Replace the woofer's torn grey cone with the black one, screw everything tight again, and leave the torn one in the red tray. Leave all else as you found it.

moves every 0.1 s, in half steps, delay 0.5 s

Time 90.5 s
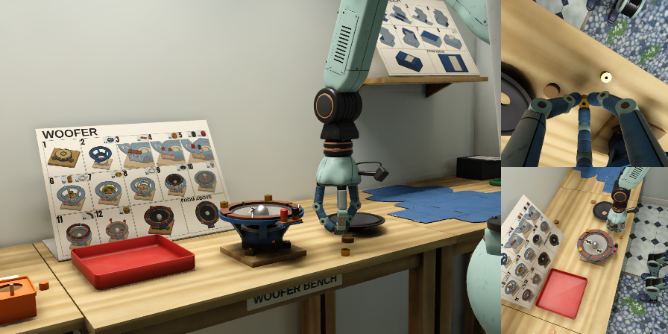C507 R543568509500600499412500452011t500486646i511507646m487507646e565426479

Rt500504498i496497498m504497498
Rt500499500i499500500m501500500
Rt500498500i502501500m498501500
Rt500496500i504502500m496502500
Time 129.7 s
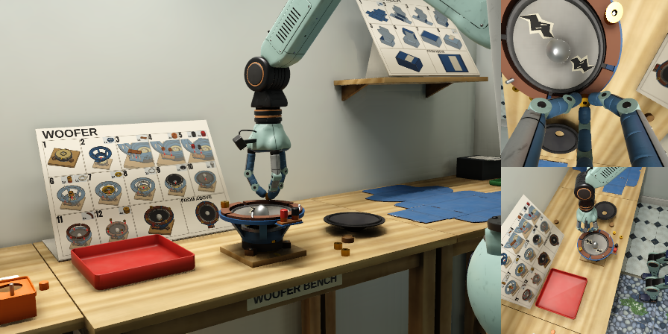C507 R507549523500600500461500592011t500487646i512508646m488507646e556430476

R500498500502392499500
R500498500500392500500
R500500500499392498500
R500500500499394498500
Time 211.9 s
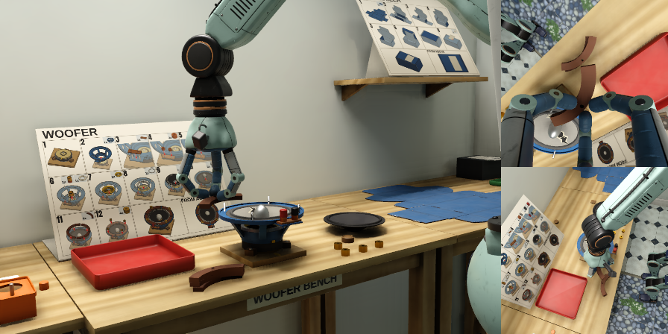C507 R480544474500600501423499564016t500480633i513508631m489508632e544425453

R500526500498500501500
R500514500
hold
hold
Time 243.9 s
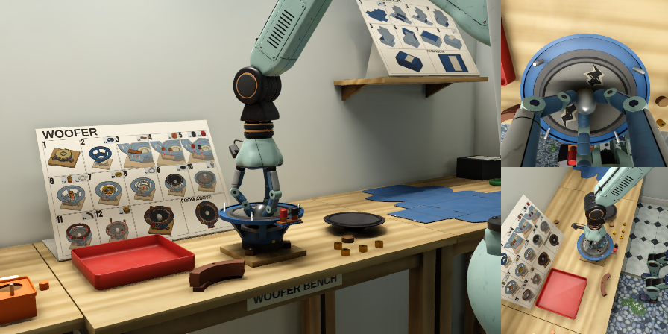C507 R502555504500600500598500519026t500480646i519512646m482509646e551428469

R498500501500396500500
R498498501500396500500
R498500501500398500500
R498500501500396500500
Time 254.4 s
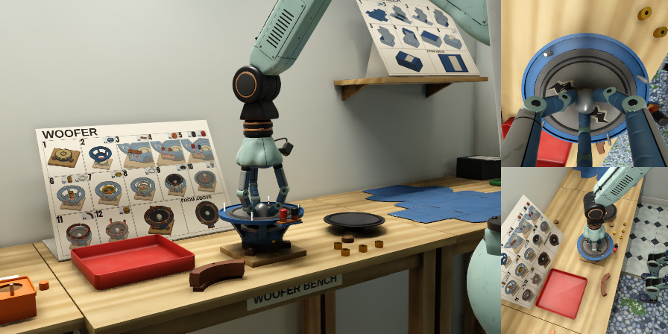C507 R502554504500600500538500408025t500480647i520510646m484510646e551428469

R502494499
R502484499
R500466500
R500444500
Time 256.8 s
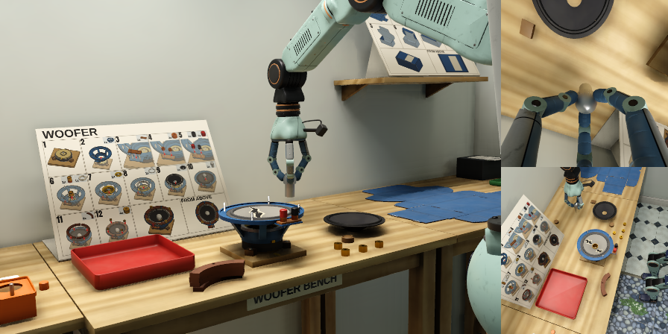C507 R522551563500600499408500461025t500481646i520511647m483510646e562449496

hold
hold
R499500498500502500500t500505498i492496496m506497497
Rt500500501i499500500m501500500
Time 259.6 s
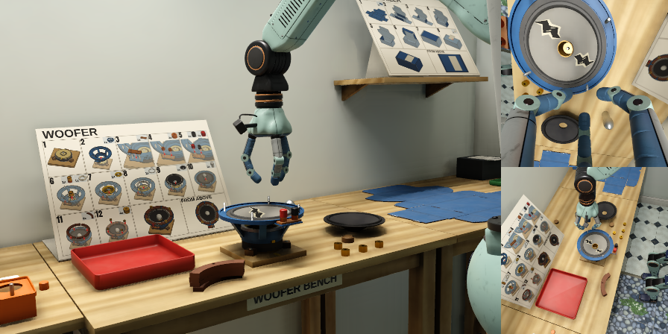C507 R507541520500600501480499598040t500472647i525514647m476514647e559425473

R501504497
hold
hold
R502518503t500502499i497499499m503499499
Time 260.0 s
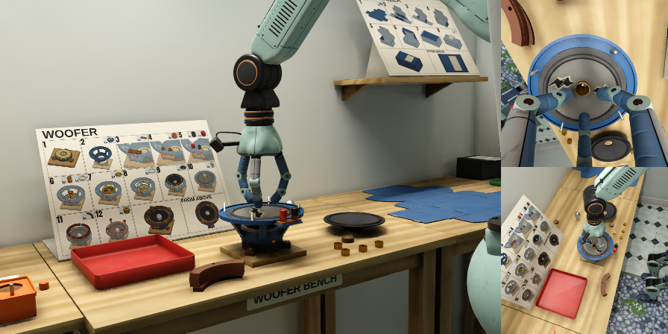C507 R502550504500600500523500597040t500472647i524514647m476514647e554425468

R502532503t500506498i492495497m508496497
R501528502t500502499i497498499m503499499
R501518502t500505498i493496497m507496497
R500510500t500499501i501500501m499500501
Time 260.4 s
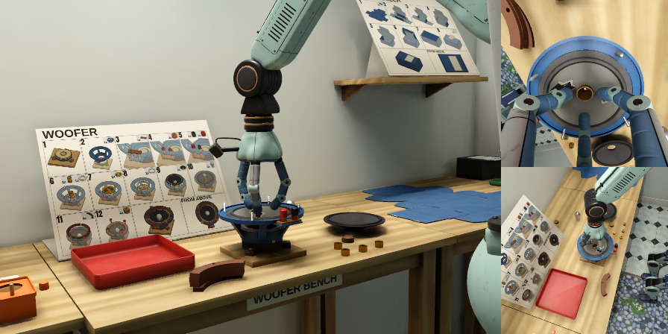C507 R502552504500600500523500597040t500472647i524514647m476514647e553426468

Rt500503499i495497498m505497498
Rt500506498i490494496m510494496
Rt500509497i487493494m513492494
Rt500505499i493496497m507496497
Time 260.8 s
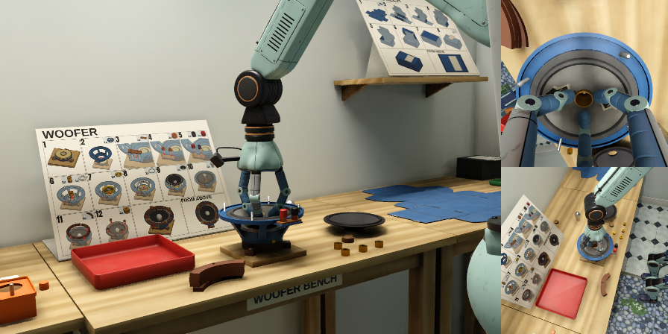C507 R503557504500600500523500597030t500476645i520511645m481511645e551429470

Rt500502500i493497497m507497497
Rt500503499m508496496
Rt500504499i491496496m509496496
Rt500504498m509495495
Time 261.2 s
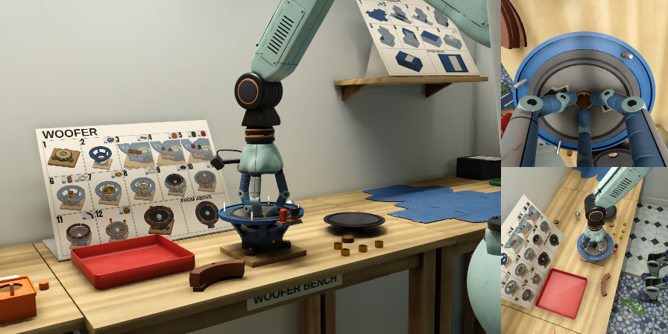C507 R503558504500600500523500597018t500482643i514508643m486508643e551429470

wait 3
R500496500
R500490500
R500484500
R502482499
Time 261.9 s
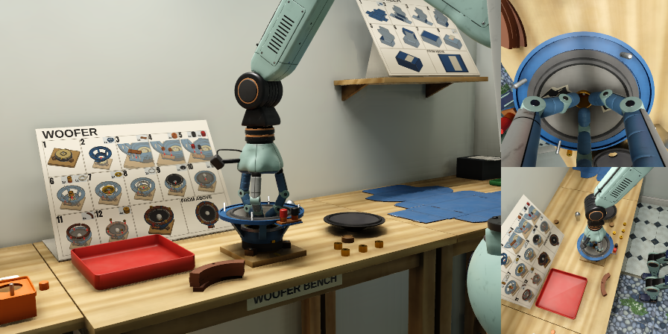C507 R503557504500600500523500597016t500484643i514507643m486507643e551429470

R502474499
R500464500
R500454500
R500448500
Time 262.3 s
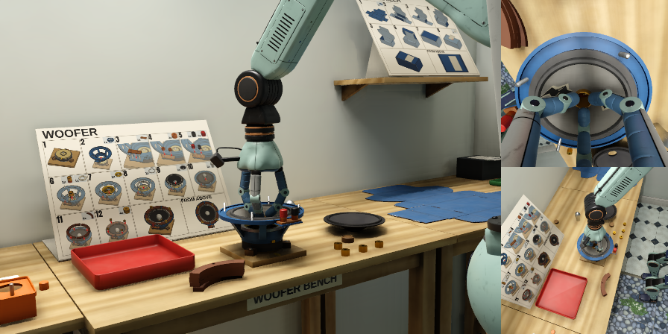C507 R503556504500600500523500597016t500483643i514507644m486507643e551429470

R500446500
R500450500
R500470500
hold
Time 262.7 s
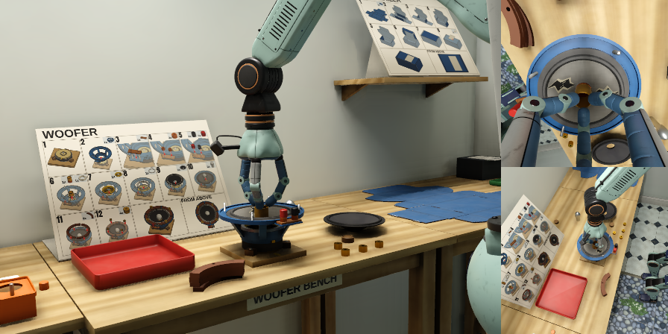C507 R503549504500600500523500597016t500483643i514507643m486507643e553426468

hold
hold
R513472520500506500500
R528448544500512500500
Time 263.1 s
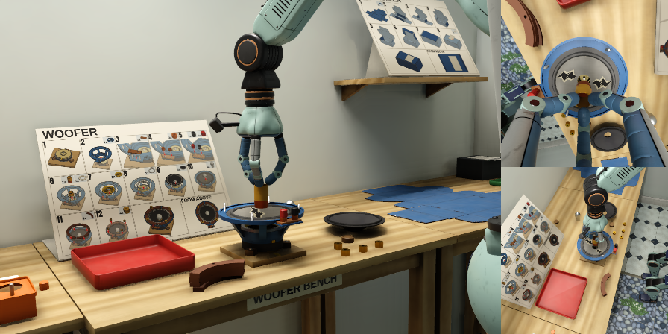C507 R503538504499600500523500597016t500483643i514507643m486507643e558420465

R544456574500518500500
R558480596499520498500
R562498607499522498500
R561514606502522499500
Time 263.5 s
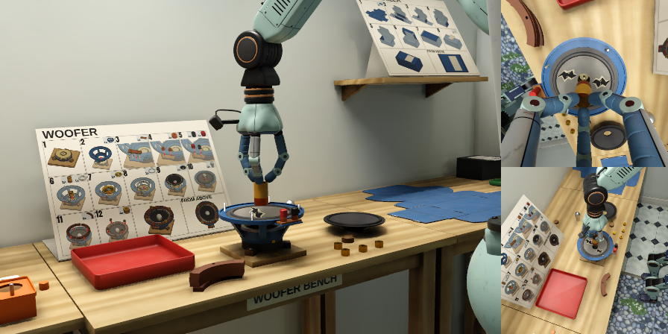C507 R503537505500600500524500597016t500483643i513507643m486507643e558420464

R554546589502522499500
R545578571502524499500
R525606543502522499500
R508616516503520501500
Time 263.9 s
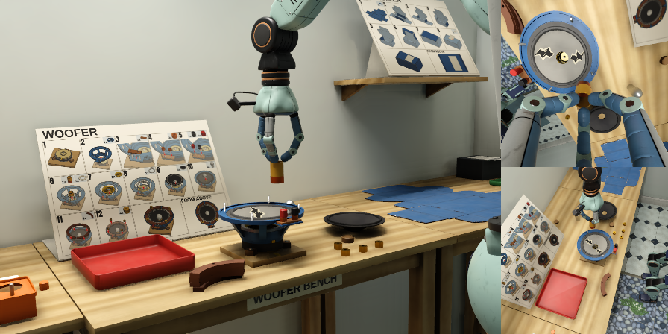C507 R513530523500600499537501593016t500483643i513507643m486507643e564419468

R501600502503514501500
R499574498
R499548498
R499530498
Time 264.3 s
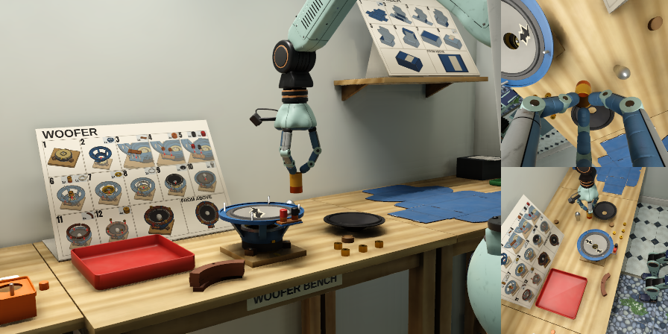C507 R524542541500600499553501585016t500483643i513507643m486507643e565427480

R499514498500500500500
hold
hold
Rm509496496
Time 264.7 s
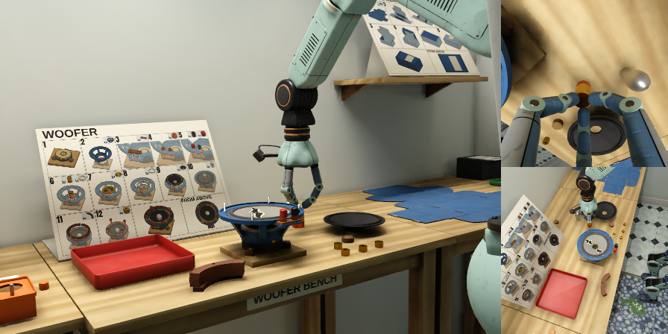C507 R525562542500600500559500581015t500483643i513507643m486507643e561438488

Rt500496501i500501499m501501499
Rt500482503i515510503m485510503
Rt500472503i526516503m474516503
R500500500t500472502i526515503m474515503
hold
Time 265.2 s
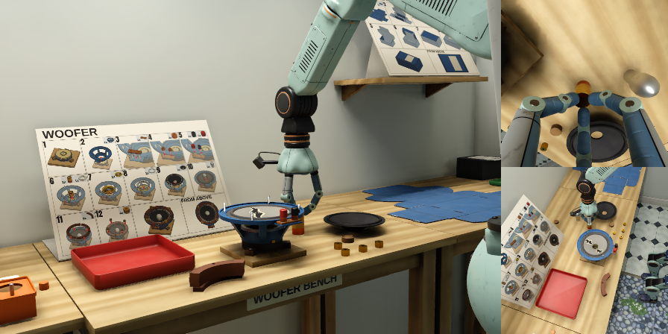C507 R525564542500600500559500581015t500483643i513507643m486507643e560440490

Rt500494500
hold
Rt500501500
Rt500501500
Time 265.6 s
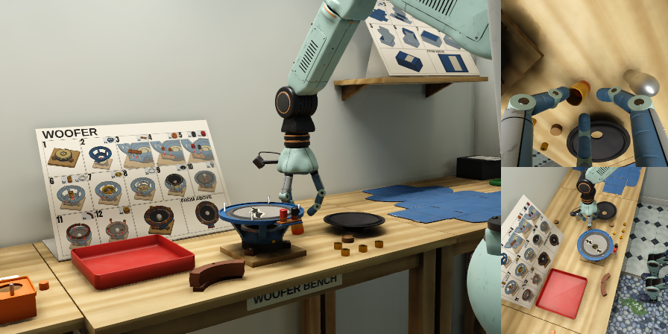C507 R525564542500600500559500581054t500463646i529517646m471517646e560440490

R500494500
R500472500
R500446500502498499500
R499416498510490494500
R495396492520482487500
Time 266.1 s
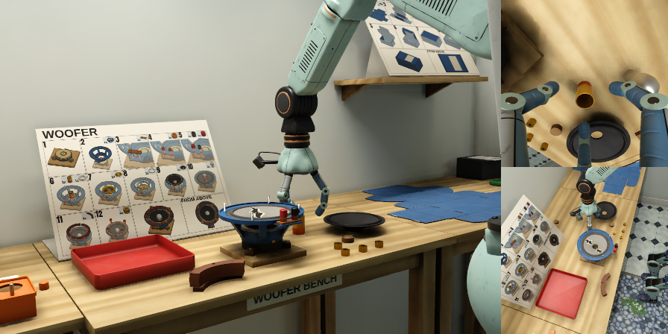C507 R525564542500600500559500581078t500452646i541523646m460523646e560440490

R478400469527476483500
R461420442531474481500
R446452421533474482500
R437482410533474484500
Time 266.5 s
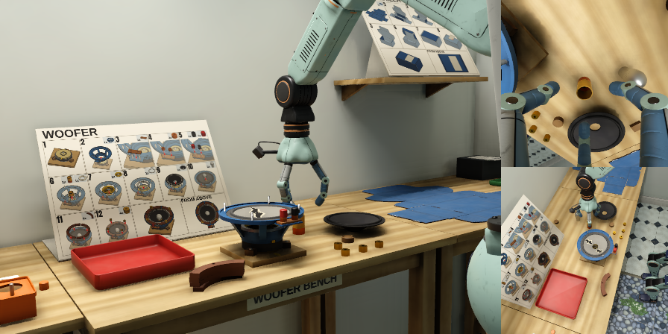C507 R525556542501600501558498581078t500453646i541523646m459523646e562437487

R435514408532474487500
R440538415531474490500
R459558443520484494500
R479564471508494497500
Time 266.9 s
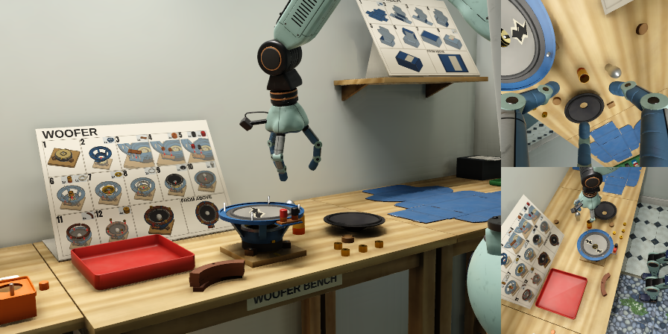C507 R519536533511596524541474587078t500453646i541523646m459523646e562422472

R493542488
R498514497
hold
hold
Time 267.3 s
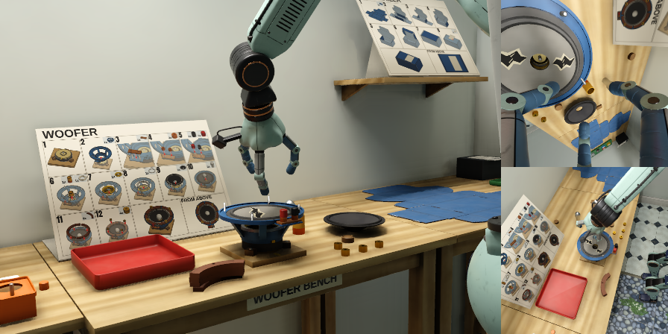C507 R506540515512587548521450584078t500453646i541523646m459523646e554420459

R503514505
R504526507
R504528507
R503524505
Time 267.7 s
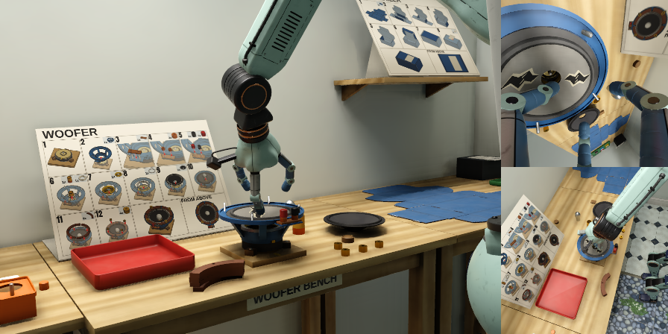C507 R504548513512586550520449584078t500453646i541523646m459523646e547425459

R502520503
R500514504
R499508503
R500506500
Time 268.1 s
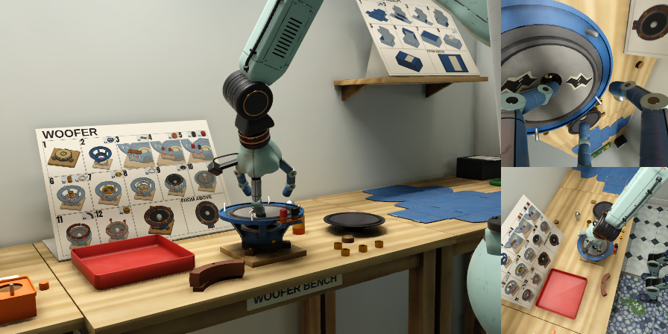C507 R505551514512586550520449584078t500453646i541523646m459523646e546427460

hold
hold
hold
Rt500505500i496497500m504497500
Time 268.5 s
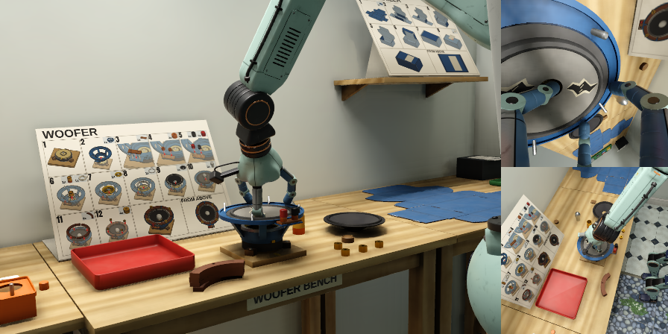C507 R505555514512586550520449584078t500453646i541523646m459523646e545430462

hold
Rt500505500
Rt500505500i496497500m504497500
Rt500505500i496497500m504497500
Rt500505500i500499500m500499500
R500504500500500500500t500502500i497497500m503497500
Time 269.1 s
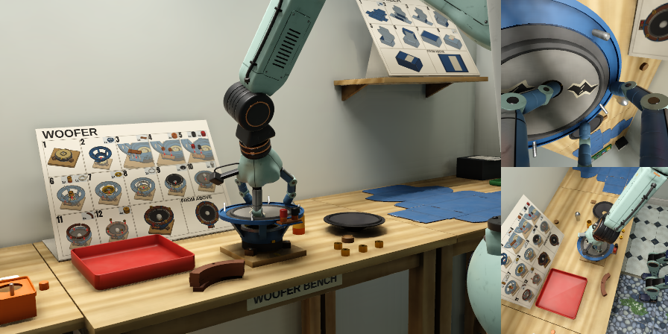C507 R505555514512586550520449583076t500455646i540524646m460524646e544430462

Rt500502499i496497499m504497499
Rt500503499i495496499m505496499
hold
Rt500503500
Rt500503500m503496500
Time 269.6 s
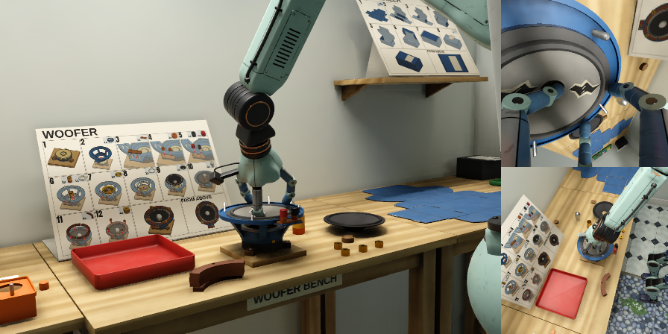C507 R505555514512586550520449583070t500460647i538523647m462523647e544430462

Ri497496500
Rt500504499m503496500
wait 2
Rt500503500
hold
R501502502500500500500
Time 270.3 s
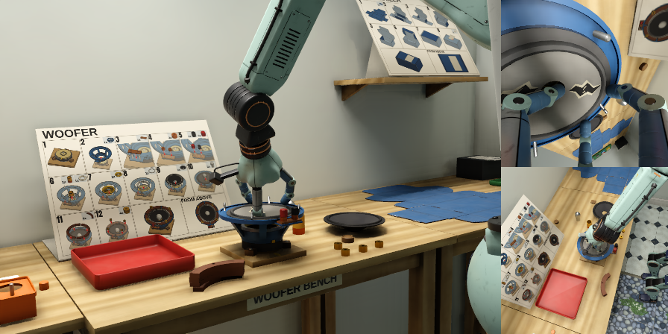C507 R505555514512586550520448583065t500461646i535522646m464522646e544430462

R501500502502500499500
R501500502504500500500
R500498500504500500500
R500494500506500499500
R500492500508500497500m502499500
R501490497511500498500
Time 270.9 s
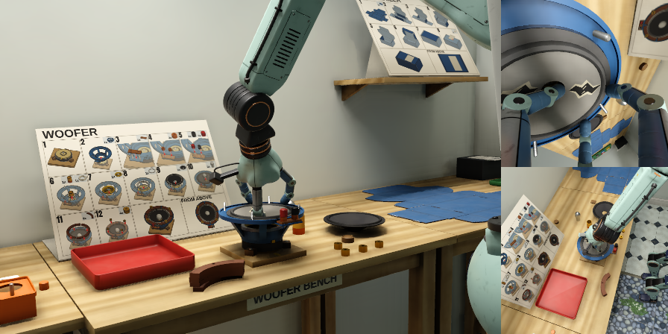C507 R505555514512585551520448583065t500461647i535521646m465521646e544430462

R500488496512500497500
R501488497514500496500
R499490498514500496500
R498490501512500497500
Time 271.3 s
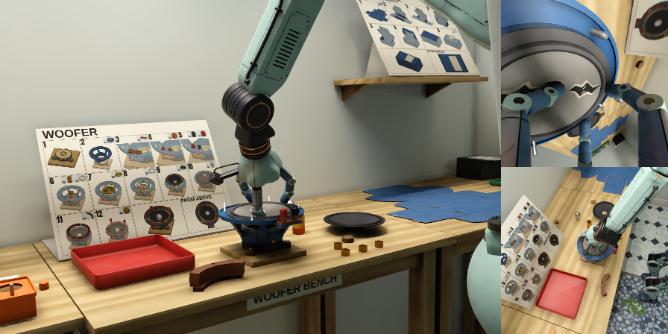C507 R505554515513583554519444581064t500461647i535521646m465521646e544430461

R499492503509500499500
R501496506506500499500
R503498508502500499500
R503502508
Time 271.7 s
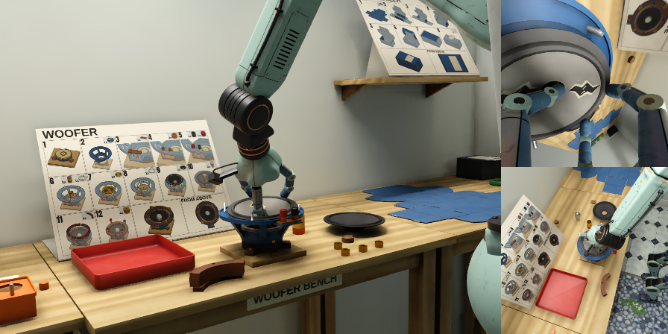C507 R505552514515577562518437575064t500461647i535521646m466521646e543430459

R503504508496500500500
R501506506494500501500
R499504503494500501500
R500504500
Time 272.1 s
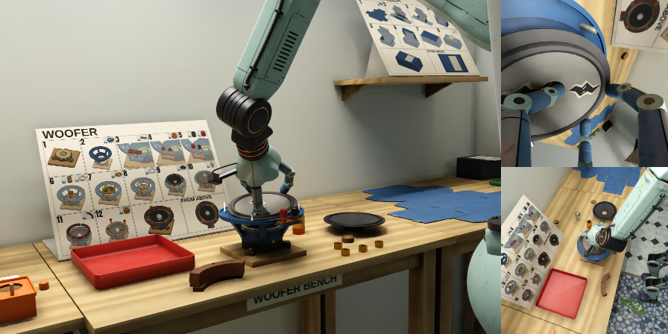C507 R505550515516574566517432572064t500461647i535521646m466522646e541430458

R500502500
hold
hold
Rt500502499i498498499m501498499
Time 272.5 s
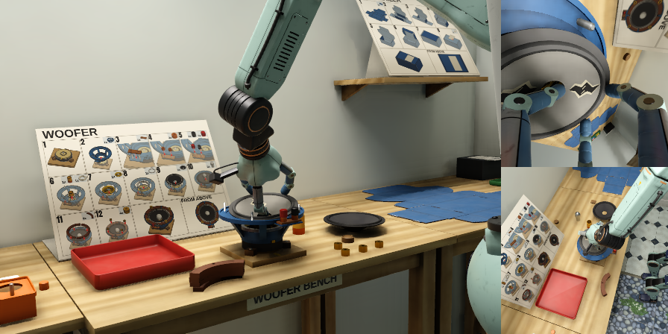C507 R506551516515576563518435574064t500461647i535521646m466522646e542430459

Rt500497500i501500500m498500500
Rt500492500i505502500m494502500
Rt500491500i506503500m493502500
Ri506503500
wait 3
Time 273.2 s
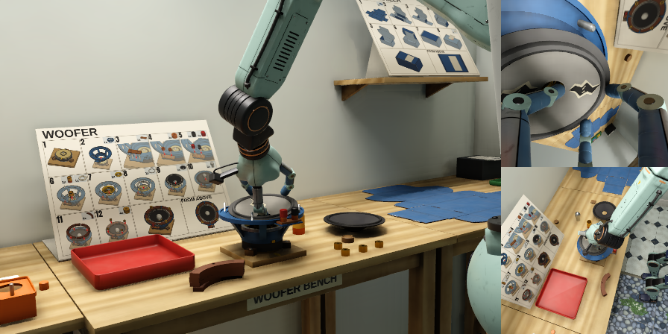C507 R506551516515577562518436575065t500460647i535521646m465522646e542430460

hold
R501502502503500501500
R499504503506500499500
R498504501506500499500
R498504501504500500500
hold
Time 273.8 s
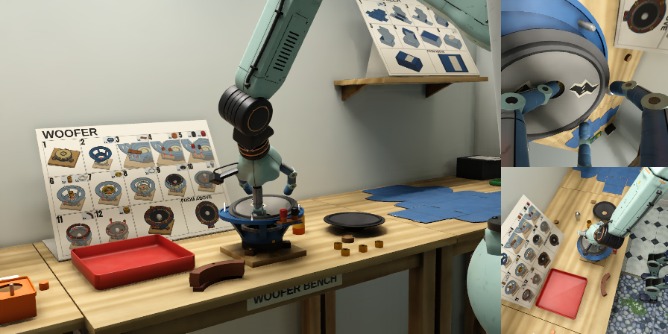C507 R506551516515577563518436574080t500452646i542524646m459524646e542430460

hold
R501504502
R501504502500500500500
R502504503t500498500
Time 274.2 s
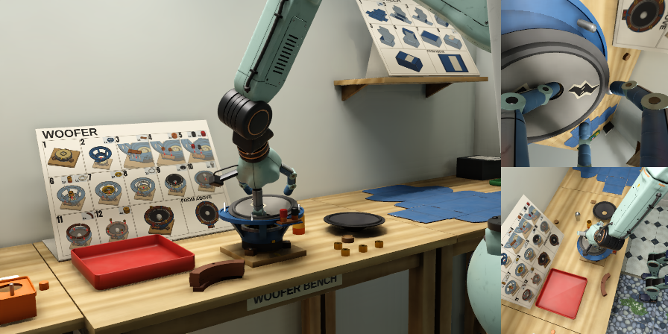C507 R506552517516574565517433572079t500453646i542524646m459524646e541431460

R504506502500500500500
Rt500497500
R501504502t500496501
hold
Rt500496501
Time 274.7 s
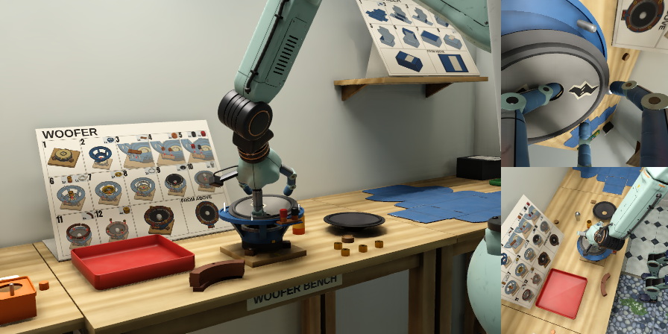C507 R506552517515574565517433572079t500453646i542524646m459524646e541432460

hold
Rt500504500i496497500m504498500
Rt500505500
Ri496498500m504498500
Rt500505499i500500501m500500501
Rt500502499i497498500m502498500
Rt500505499i492495499m507495499
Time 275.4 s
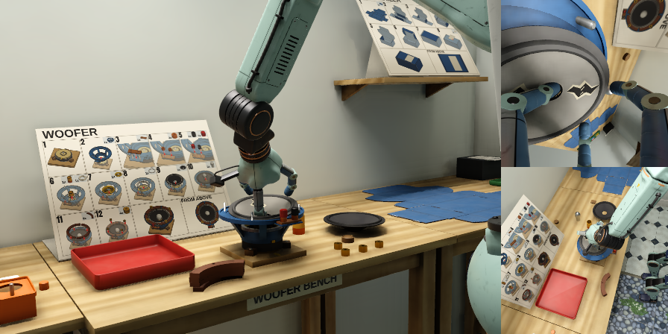C507 R506552518515575565518434573079t500453647i542524646m459524646e541431460

Rt500505499m509494498
Rm508495499
R500500500t500507499m508495499
R500498500i498497500m507494499
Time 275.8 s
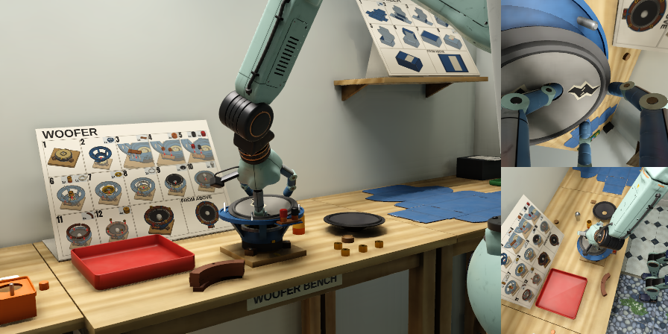C507 R506552517515574565517433572073t500457647i539523647m461523646e541432460

R500494500m506493499
R500488500t500506499m503494499
R501482502i497497499m502497500
R500472500
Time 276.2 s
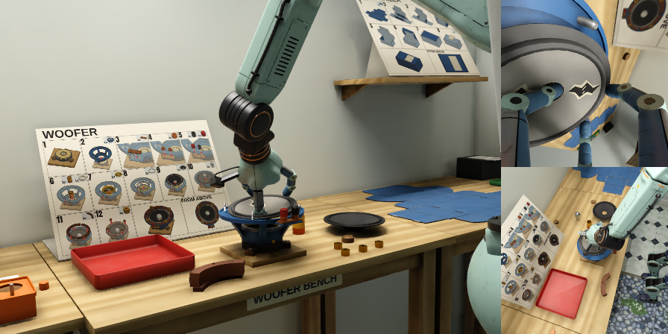C507 R506552517515574565517433572068t500458646i534521646m463523646e541432460

R500466500
R500476500
hold
hold
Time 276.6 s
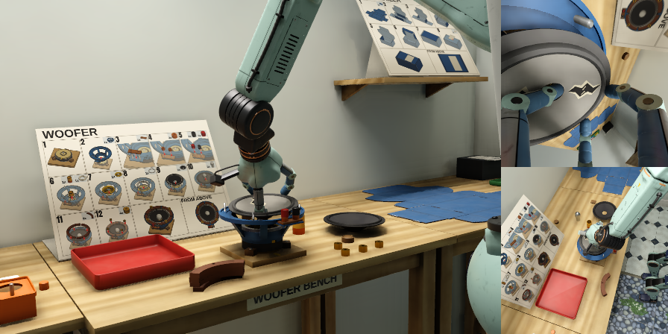C507 R506551517515574565517433572064t500459646i534521646m467521646e542431460

R492468498499498498500
R480436494499492498500
R455434485498478501500
R431452477497464502500i498496499m503498499
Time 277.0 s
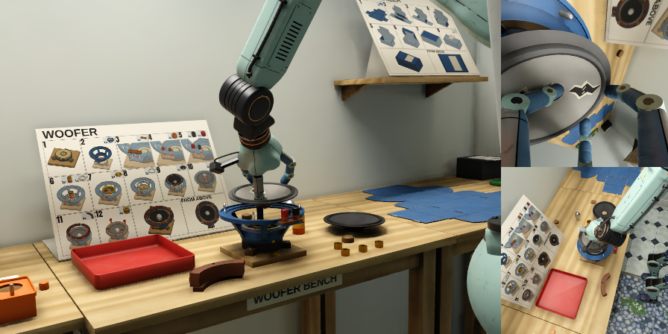C507 R506545517515574565517433572064t500459646i533521646m467521646e545427458

R412472473496456500500
R406490471497456499500
R404498471497456499500
R404500471496454500500
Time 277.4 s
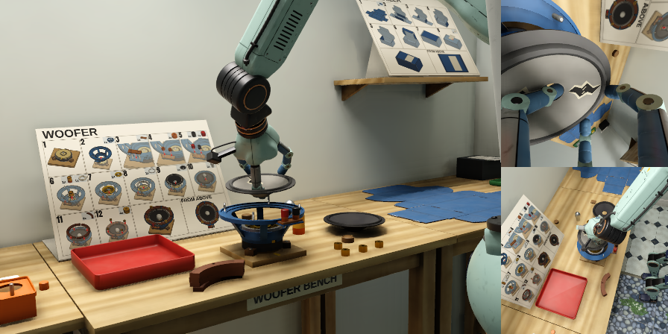C507 R504538517514575565515433573064t500459646i533521646m467521646e548423456

R404500471496454500500
R404500471496454500500
R404502471497454499500
R403500473497454499500
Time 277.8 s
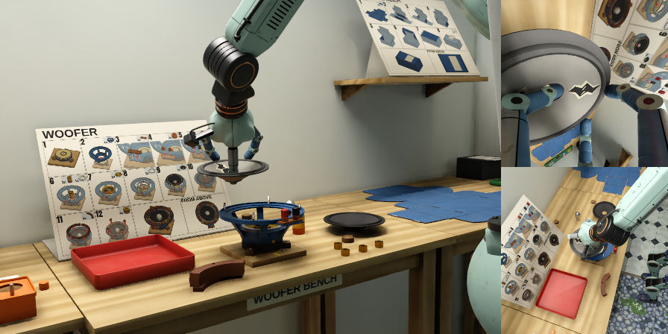C507 R486531511494576565492435576064t500459646i534520646m467521646e549421452

R403502473496454498500
R405506472496454498500
R409522475497454499500
R418542478497454499500
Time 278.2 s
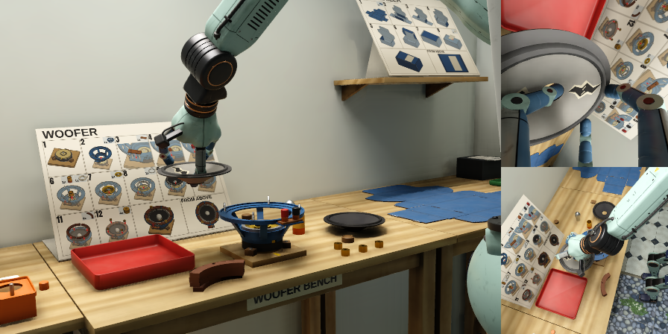C507 R464531504474578557467438571064t500459646i534520646m467521646e544424451

R445570487497454499500
R472590496497456499500
R489592502497468499500
R498578504498482501500
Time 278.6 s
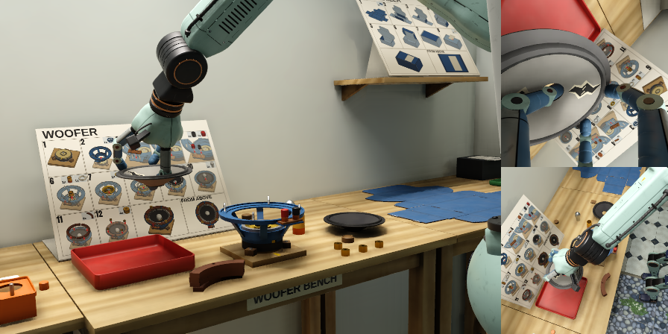C507 R442532497459580543443440556064t500459646i534520646m467521646e538431452

R501546502500492500500i497495499m501498500
hold
hold
hold
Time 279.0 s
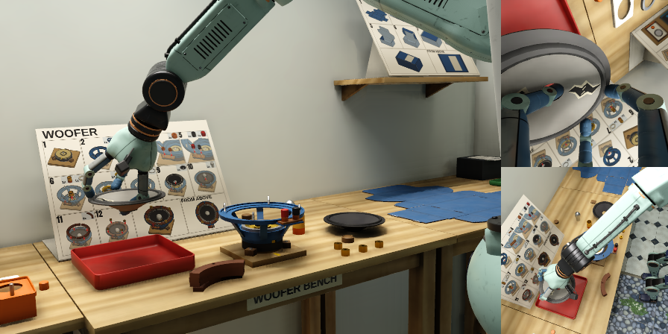C507 R429546493448582525426443535064t500459646i534520646m467521646e530443456

R499524510
R500544519
R500546514
R499532506
